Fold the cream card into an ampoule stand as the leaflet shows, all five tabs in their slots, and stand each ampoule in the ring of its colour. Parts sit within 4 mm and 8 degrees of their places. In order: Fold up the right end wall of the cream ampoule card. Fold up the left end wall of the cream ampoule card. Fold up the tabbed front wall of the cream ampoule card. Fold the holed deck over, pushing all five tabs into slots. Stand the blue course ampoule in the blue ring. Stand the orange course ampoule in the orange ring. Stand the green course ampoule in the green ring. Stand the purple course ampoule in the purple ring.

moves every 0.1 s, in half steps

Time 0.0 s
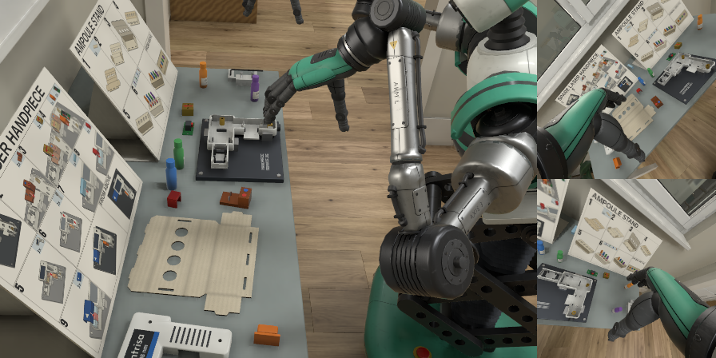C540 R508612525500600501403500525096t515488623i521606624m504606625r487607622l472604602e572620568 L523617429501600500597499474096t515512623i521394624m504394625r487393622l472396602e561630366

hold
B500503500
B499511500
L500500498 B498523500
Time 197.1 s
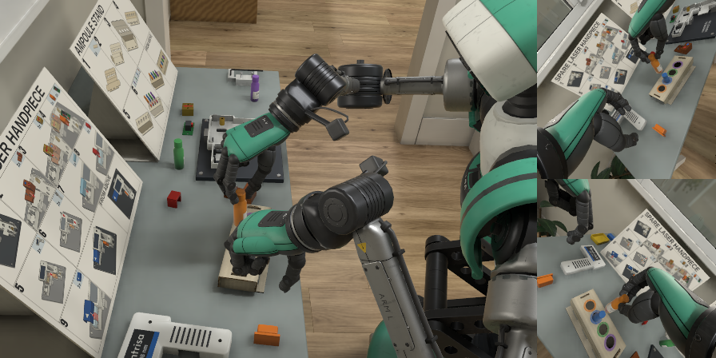C540 R498643408487599494410486458009t515535624i523560626m506556625r490543556l478541551e555636492 L508640365500600500584500446044t515483624i524424626m506424626r490460566l478461559e569647303

R512544445498490500500
R506550473500494500500
R503542492
R502524500t500513496m500496498e505508508
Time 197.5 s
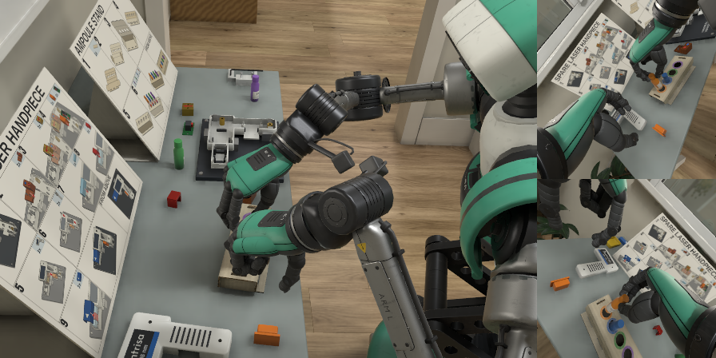C540 R500652401488599493412486454009t515535624i523560626m506556625r490543556l478541551e556641488 L508640365500600500584500446044t515483624i524424626m506424626r490460566l478461559e569647303

hold
hold
hold
hold
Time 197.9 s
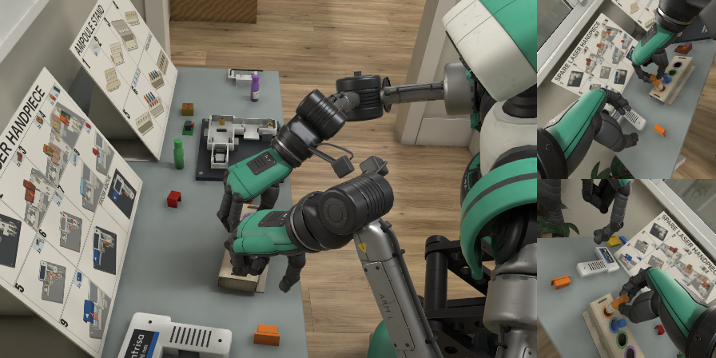C540 R500653401487599493412486454009t514535624i523560626m506556625r490543556l478541551e556641489 L508640365500600500584500446044t515483624i524424626m506424626r490460566l478461559e569647303

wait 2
R498504506498500502500
R499508510496500504500
R499512510
R500514504
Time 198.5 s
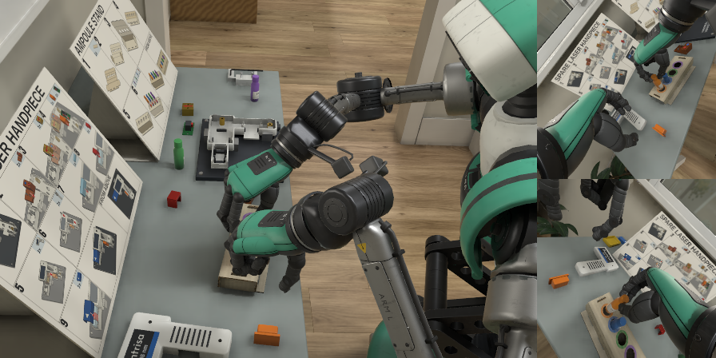C540 R499654402486599492413483454009t514535624i523560626m506556625r490543556l478541551e557642491 L508640365500600500584500446044t515483624i524424626m506424626r490460566l478461559e569647303

R500514500498500500500
R502512498
R500510500500500500500
R500508500
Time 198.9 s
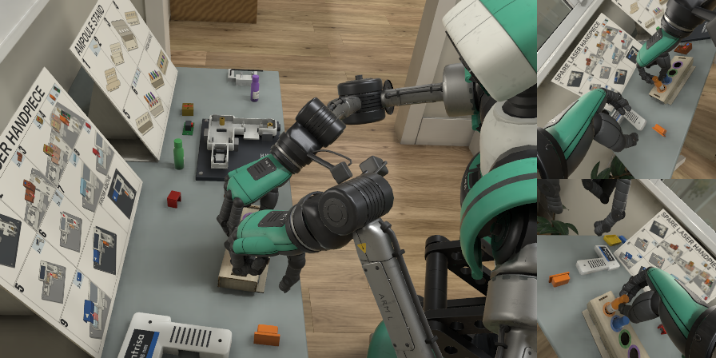C540 R499657402486599491413483454009t514535624i523560626m506556625r490543556l478541551e558644492 L508640365500600500584500446044t515483624i524424626m506424626r490460566l478461559e569647303

R500506500
hold
hold
hold
Rt502514495
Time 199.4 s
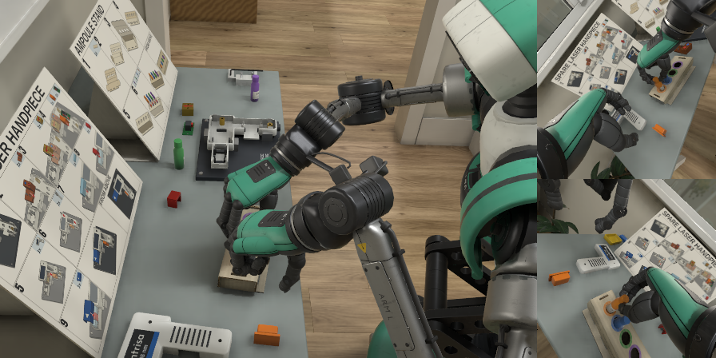C540 R499658402486599491413483454009t514535624i523560626m506556625r490543556l478541551e558644492 L508640365500600500584500446044t515483624i524424626m506424626r490460566l478461559e569647303

hold
hold
R502508500
R502518500
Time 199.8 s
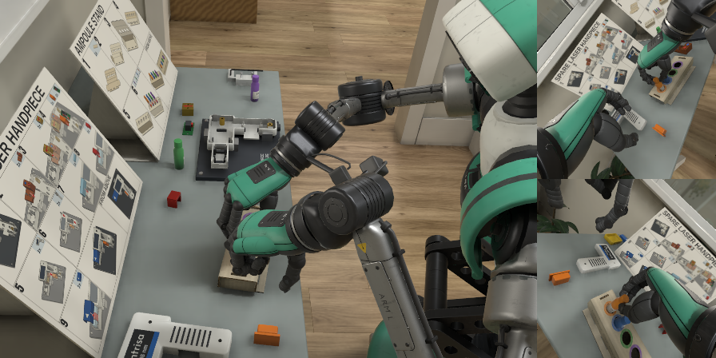C540 R499659402486599491413483454009t514535624i523560626m506556625r490543556l478541551e558645492 L508640365500600500584500446044t515483624i524424626m506424626r490460566l478461559e569647303

R500528500
R500528500
R500524502
R502518502t501510497i499493498m500497499
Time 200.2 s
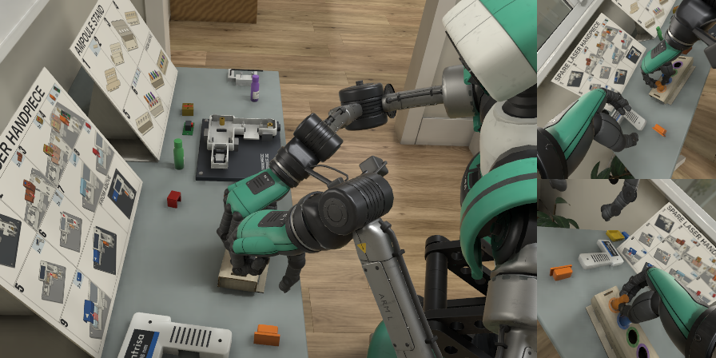C540 R499665402486599491413483454009t514535624i523560626m506556625r490543556l478541551e559647492 L508640365500600500584500446044t515483624i524424626m506424626r490460566l478461559e569647303

Rt500503499i500497499m500499499
R500502500t500499500i500501500m500501500
R500502500t500499500m500501500
Rt500498500i499502500m500502500
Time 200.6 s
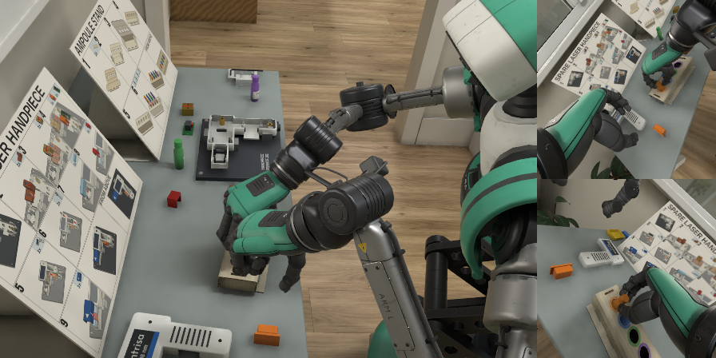C540 R499665402486599491413483454012t514533624i523562626m506557625r490543556l478541551e560648493 L508640365500600500584500446044t515483624i524424626m506424626r490460566l478461559e569647303

Rt500498500i499502500m500503500
Rt500494500i500505500m500508500r500499502l500499501
Rt501492500i500508499m500511500r500497503l501497503
Ri501506499r500498506l500499504
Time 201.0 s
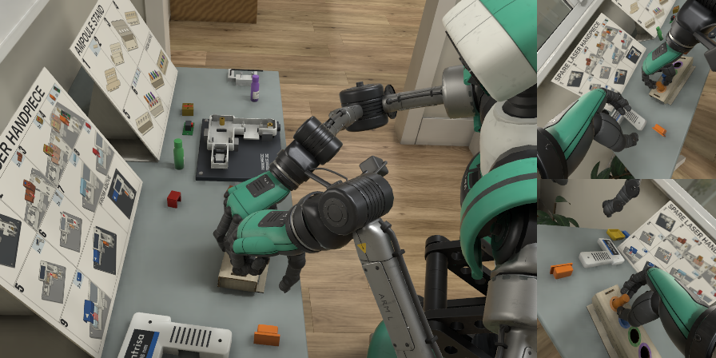C540 R499666402486599491413483454026t515526624i523568625m506567625r490540558l478539553e560648493 L508640365500600500584500446044t515483624i524424626m506424626r490460566l478461559e569647303

Ri501503500r500499504l501499503
Rt500499500r500500503l501500505
Rr500500502
Rr500500502l500500504
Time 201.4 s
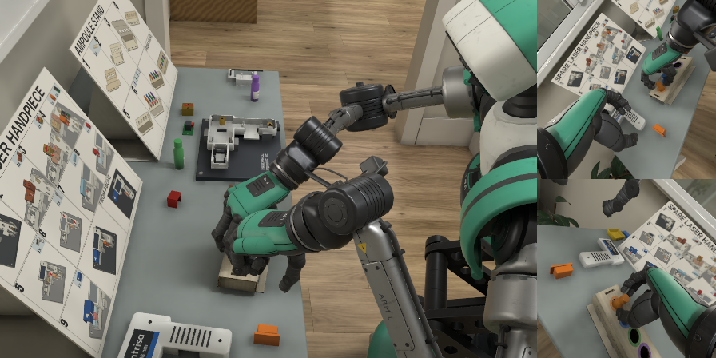C540 R499666402486599491413483454031t515524624i524570626m506569625r490540563l479539558e560648493 L508640365500600500584500446044t515483624i524424626m506424626r490460566l478461559e569647303

Rr500500502l500500502
Rr500500502
Rr500500502
R500494500t500498500i500501500m500502500r500500502
R500468500
R498442502t500497500i500503500m500503500
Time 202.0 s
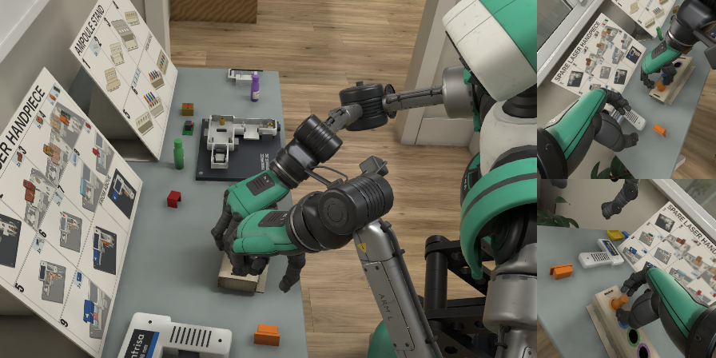C540 R499663402486599491413483454033t515523624i524570626m506571625r490540566l478539559e559647492 L508640365500600500584500446044t515483624i524424626m506424626r490460566l478461559e569647303

R490432523500502498500e486462507
R475440548502506496500
R461462575502510496500
R454484590502512496500
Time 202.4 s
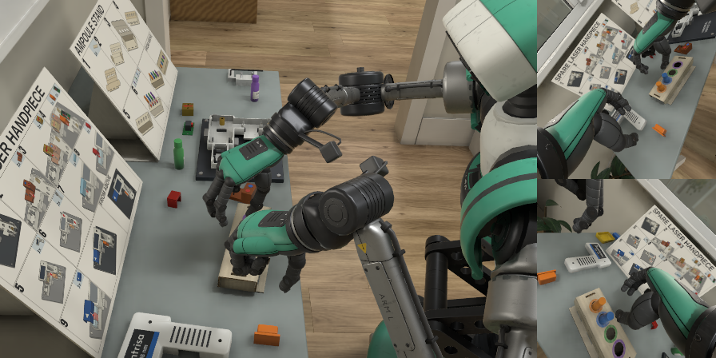C540 R495652411487599492411485457037t515521624i524573626m506573625r490540566l478539559e558641496 L508640365500600500584500446044t515483624i524424626m506424626r490460566l478461559e569647303

R449496600504512494500
R449498600504512494500t500499500m500501500
R449498600504512494500
R451498598502514494500i500501500
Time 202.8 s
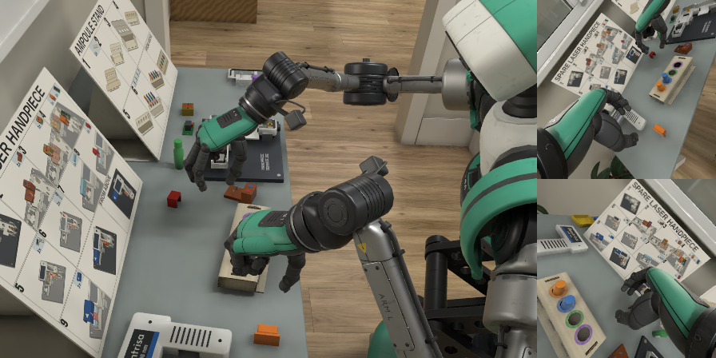C540 R485651431491599495407490465038t515521624i524573626m506573625r490540566l478539559e561639503 L508640365500600500584500446044t515483624i524424626m506424626r490460566l478461559e569647303

R451496598502514494500
R451498598504512494500e506480524
R449496598504512496500e503476520
R449496600504512496500t500499500
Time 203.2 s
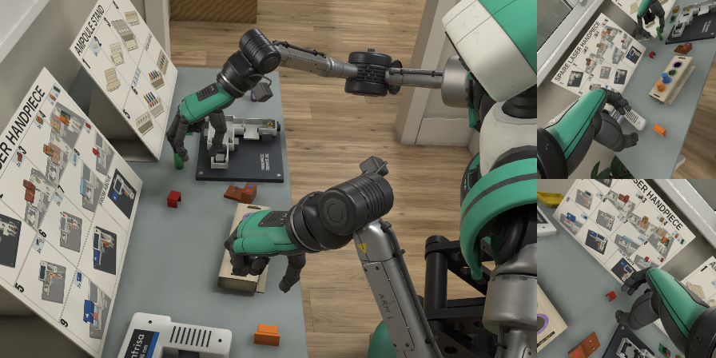C540 R474651451495600497404495474039t515520624i524574626m506574625r490540566l478539559e562636508 L508640365500600500584500446044t515483624i524424626m506424626r490460566l478461559e568647303

R451496598504512496500
R453502596504512494500
R456514587504512496500
R463526571502510496500
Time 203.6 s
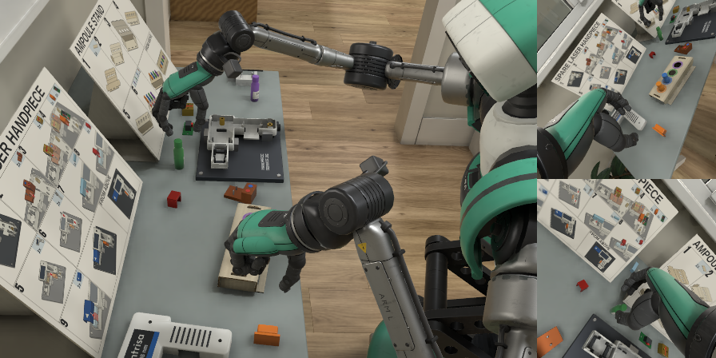C540 R464651471499600499402499482039t515520624i524574626m506574625r490540566l478539559e561632508 L508640365499600500584500446044t515483624i524424626m506424626r490460566l478461559e568647303

R479536542
R493534515
R502524500
R502508498
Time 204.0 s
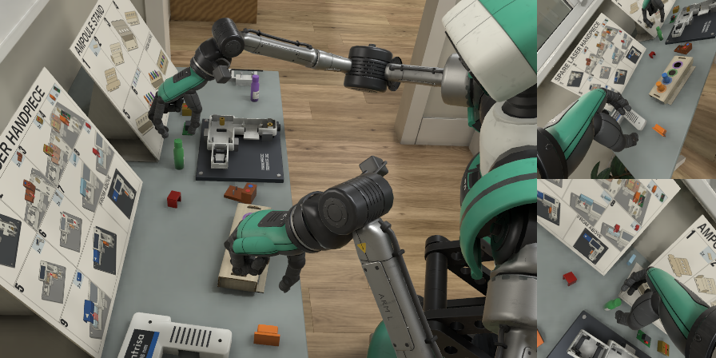C540 R462657477501600499401501484039t515520624i524574626m506574625r490540566l478539559e561634508 L508640365500600500584500446044t515483624i524424626m506424626r490460566l478461559e568647303

hold
hold
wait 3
R498512500t500501500i500498500
R496524500t501506499i499496499m500498499r500500499
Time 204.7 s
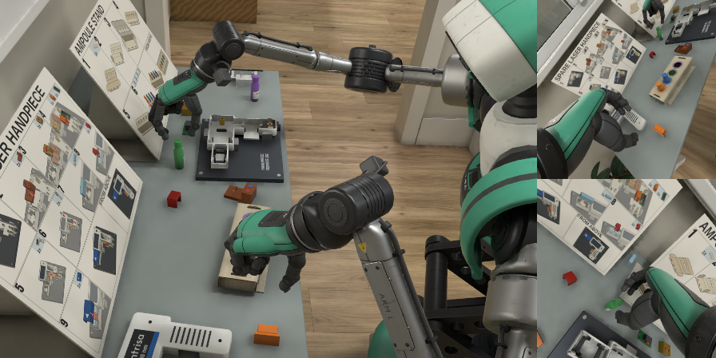C540 R461660476501600500401500484039t515520624i524573626m506574625r490540566l478539559e562634508 L508640365500600500584500446044t515483624i524424626m506424626r490460566l478461559e568647303

R496532500t500502500i500497500m500498500r499500500
R498526500t500504500i500495500m500493500r499500500
R500520500t500503501r500500501
R500512500i500495500
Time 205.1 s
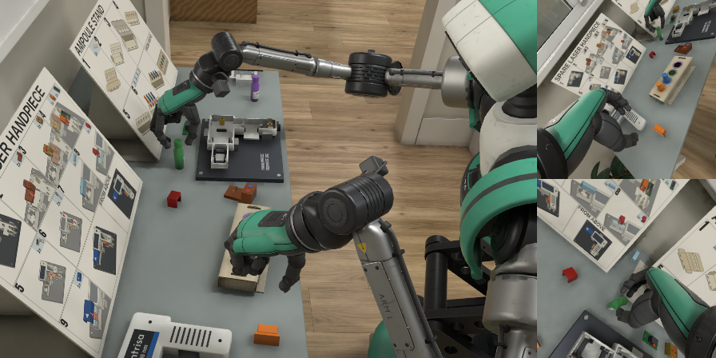C540 R461665476501600500401500484028t515525624i524567625m506567625r490540566l478539559e562637508 L508640365500600500584500446044t515483624i524424626m506424626r490460566l478461559e568647303

R500506500t500504500i500496500m500496500
Rt500501500i500499500m500500501
Rt500506498i499497499m500498499r500500499
Rt500502500i500497500m500498500
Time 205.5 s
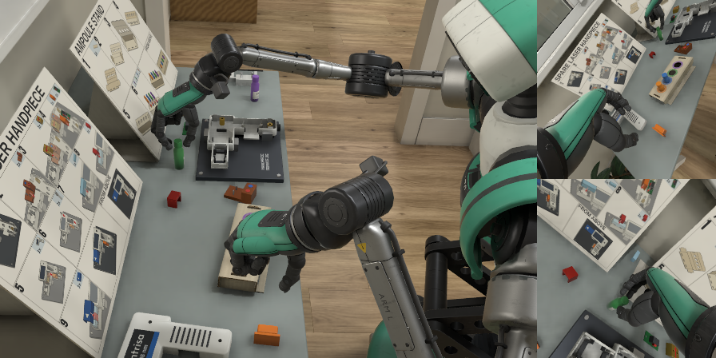C540 R461665476500600500401500484023t515528624i524565625m506565625r490540566l478539559e562637508 L508640365500600500584500446044t515483624i524424626m506424626r490460566l478461559e568647303

Rt500504500i500495500m500495500
hold
Rt500504500i500495500m500496500
Rt500504500i500495500m500495500
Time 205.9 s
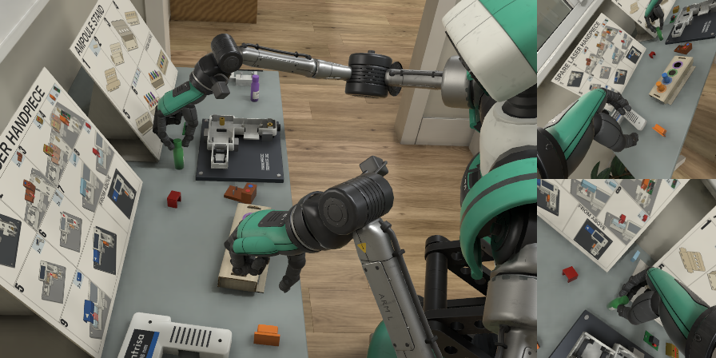C540 R461665476500600500401500484014t515532624i524559626m506560625r490540566l478539559e562637508 L508640365500600500584500446044t515483624i524424626m506424626r490460566l478461559e568647303

Rt500499500i500499500m500495500r500500501
Rm500495500
Rm500495500
Rt500507499i499496499m500499499
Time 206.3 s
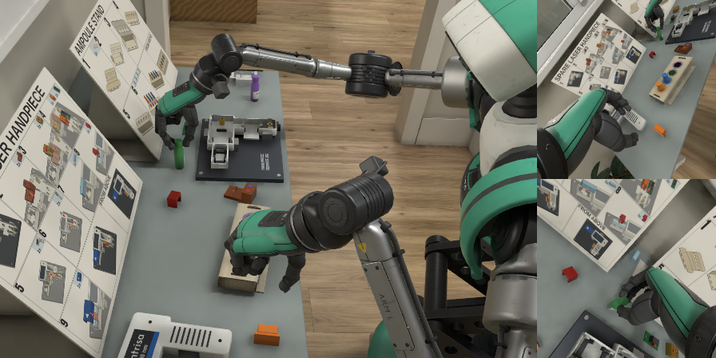C540 R461665476500600500401500484013t515529625i524559626m506555626r490540566l478539559e562637508 L508640365500600500584500446044t515483624i524424626m506424626r490460566l478461559e568647303

Rt501512497i499494498m500499498r500500497l501500498
R502494500t500510498i499496499m500500499
R502474500t501509498i499495499m500498499r500500497l501500497
R500446500t501509497i499494498m500496498r500500497
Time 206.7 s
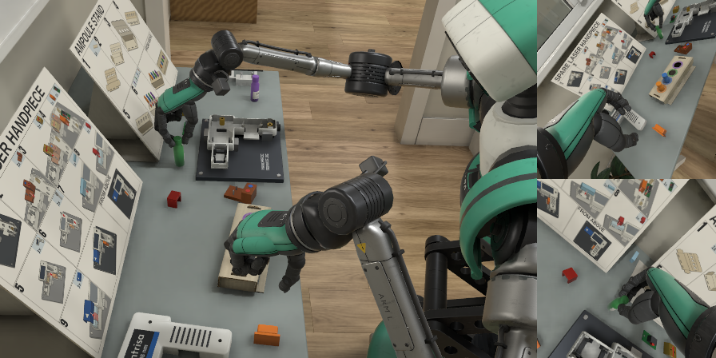C540 R461662477500600500401500484010t515533624i524559626m506557625r490540563l479539557e562636508 L508640365500600500584500446044t515483624i524424626m506424626r490460566l478461559e568647303

R502418496t501510498i499493498r500500497l501500498e488458499
R507406487t501509497r500500497l500500498e488452499
R524416466502494500500r500500497l500500498
R542438441500490500500t502510497l500500498
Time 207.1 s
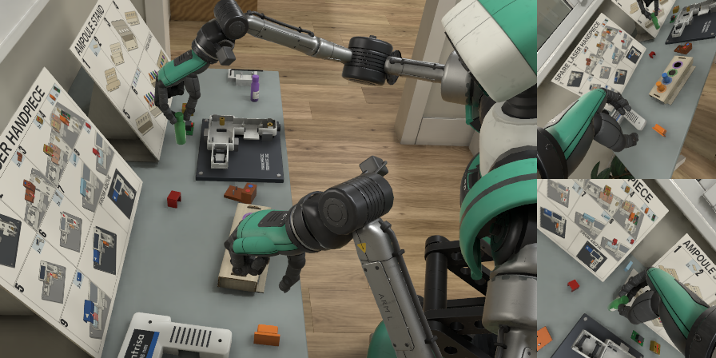C540 R464645472500600500402500481010t514533624i524558626m506556625r490540560l479539554e560629508 L508640365500600500584500446044t515483624i524424626m506424626r490460566l478461559e568647303

R555464422500488500500r500501497l500501498
R560486415500486500500t502511497i498492497
R564498411500484498500t502512496m500495498l500501498
R564500409500484498500t502514496i498491497r500501499l500501499
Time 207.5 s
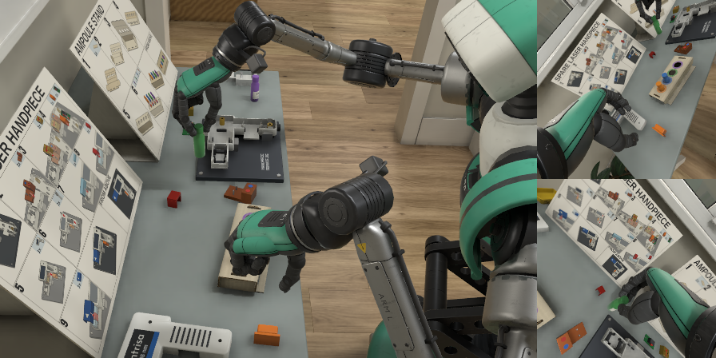C540 R477642455500600500404500472009t515533624i524558626m506556625r490540557l479540552e561630508 L508640365500600500584500446044t515483624i524424626m506424626r490460566l478461559e568647303

R564500407498484498500l500501499
R564500409498486498500r499501499l500501499e495506486
R564500411500486498500r499501499
R564500411500484500500
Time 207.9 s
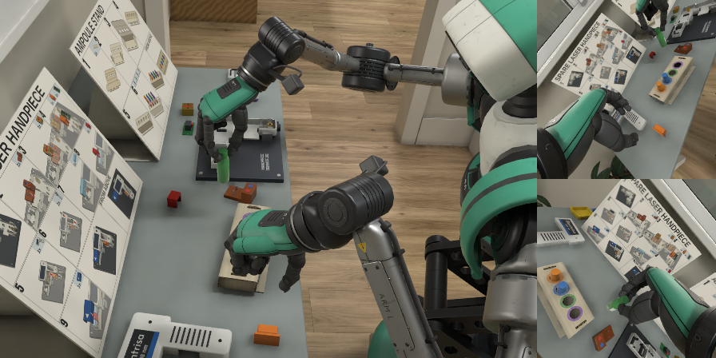C540 R490642436500600500408500462009t515533624i524558626m507556625r490542556l478542551e560632505 L508640365500600500584500446044t515483624i524424626m506424626r490460566l478461559e568647303

R564502409500484500500
R558504416500486498500t503513496r500502499
R545524435500490498500
R529546460498494500500
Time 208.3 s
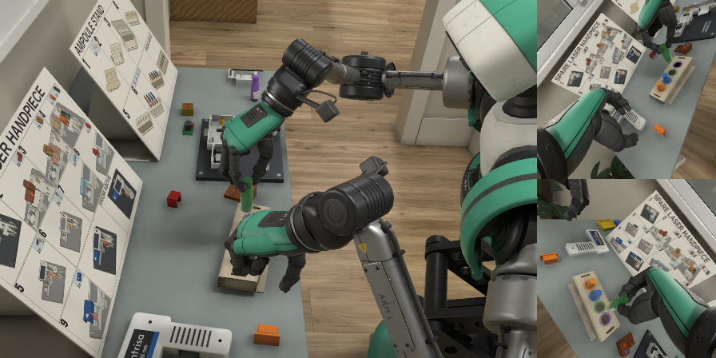C540 R500646421500600501411500454009t515533624i524558626m507556625r490543555l478542551e557634499 L508640365500600500584500446044t515483624i524424626m506424626r490460566l478461559e569647303

R515550483498496500500t502512497
R506540496t502509497i499492497m499497498
R502520500
R500508500m500497499
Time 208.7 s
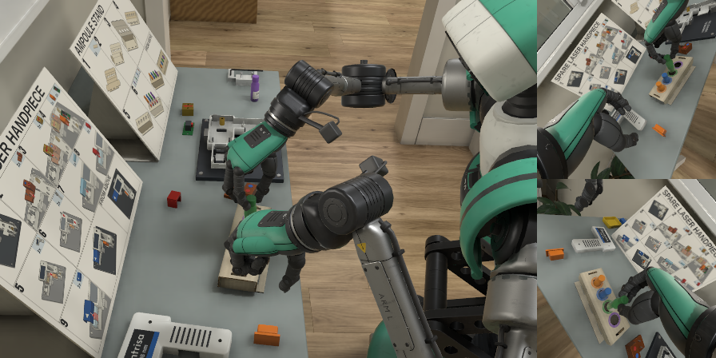C540 R501653419500600500412500453009t515533624i525558626m506555624r490543555l478542551e559639500 L508640365500600500584500446044t515483624i524424626m506424626r490460566l478461559e568647303

Rm500498500
hold
R500498500
hold
hold
